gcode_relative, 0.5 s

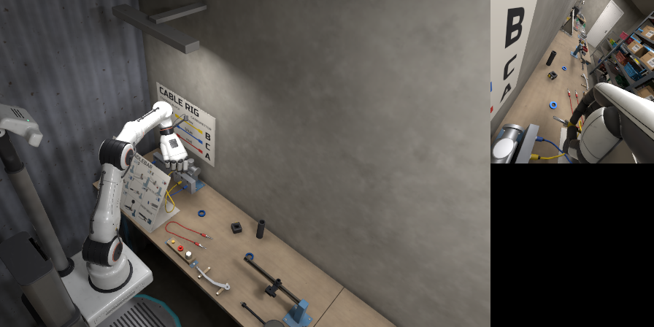R 572 175 197, 0 2 -100, -29 -96 -2, 0, tips 24 53 154, 26 78 156, 9 64 89, -14 61 79, -31 60 72. Base. Camera -222 -851 1439, 58 46 -68, 67 -74 8

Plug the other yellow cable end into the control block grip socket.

G91 G1 X-13.8 Y116.6 Z-67.3 A3.2 B0.5 C7.8 S0.0
